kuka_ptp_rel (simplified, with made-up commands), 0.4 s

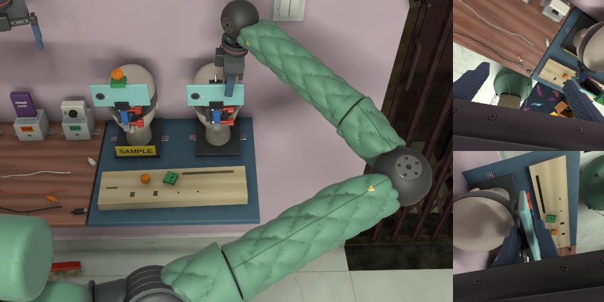R joints -33 101 53 110 -70 98 -45, 620 -543 316, 5 12 -99, -97 26 -2, 24. L joints 122 20 -96 84 -61 98 -116, 771 -43 436, 0 0 -100, 0 -100 0, 110. Torso joints 525. Camera -385 -261 1184, 66 -18 -73, -27 -96 -1

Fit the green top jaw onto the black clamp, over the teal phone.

R: PTP_REL {A1 0.67, A2 0.35, A3 0.15, A4 -0.40, A5 0.56, A6 0.68, A7 0.04}
L: PTP_REL {A1 0.01, A2 0.04, A3 0.00, A4 0.05, A5 0.00, A6 -0.02, A7 0.01}
